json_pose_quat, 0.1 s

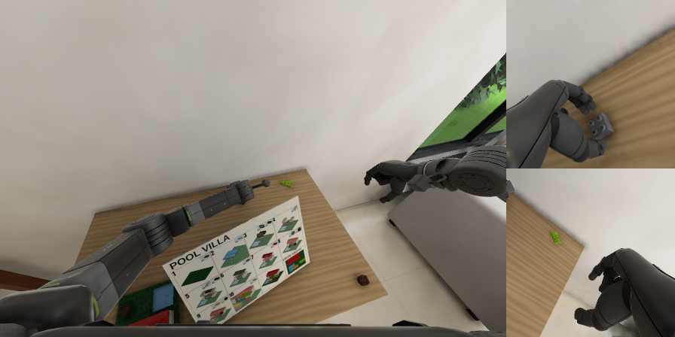R 370 -371 311, 0 1 -100, 97 26 0, 32, tips 15 15 125, 15 79 126, 6 44 75, -10 40 66, -22 39 59. L 526 60 33, 0 0 -100, -92 -38 0, 48, tips 15 -15 125, 23 -78 125, 6 -78 126, -10 -41 66, -21 -39 60. Base. Head 0 47. Camera 71 -2 728, 68 0 -73, 0 -100 0
{"right": {"position": [0.370, -0.371, 0.311], "rotation": [0.001, -0.609, -0.793, -0.003], "gripper": 0.032, "thumb": [0.015, 0.015, 0.125], "index": [0.015, 0.079, 0.126], "middle": [0.006, 0.044, 0.075], "ring": [-0.010, 0.040, 0.066], "little": [-0.022, 0.039, 0.059]}, "left": {"position": [0.526, 0.060, 0.033], "rotation": [0.002, 0.832, -0.555, -0.001], "gripper": 0.048, "thumb": [0.015, -0.015, 0.125], "index": [0.023, -0.078, 0.125], "middle": [0.006, -0.078, 0.126], "ring": [-0.010, -0.041, 0.066], "little": [-0.021, -0.039, 0.060]}, "base": [0.000, 0.000, 0.000], "head": [0.000, 0.820]}

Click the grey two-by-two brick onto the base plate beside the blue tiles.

{"right": {"middle": [0.006, 0.044, 0.074], "ring": [-0.010, 0.041, 0.066], "little": [-0.021, 0.039, 0.058]}, "left": {"position": [0.526, 0.060, 0.021], "rotation": [0.001, 0.832, -0.555, 0.001], "ring": [-0.010, -0.040, 0.066]}}
